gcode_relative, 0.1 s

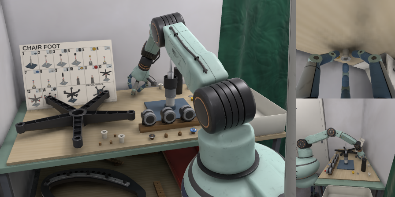R 49 -758 39, 27 -37 -89, 96 15 23, 36, tips 0 -26 147, 23 13 146, -23 13 147. Base. Camera 294 576 581, -21 -89 -40, -97 24 -2

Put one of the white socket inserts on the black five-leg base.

G91 G1 X-0.1 Y-0.5 Z-0.3 A0.0 B0.0 C0.0 S36.6
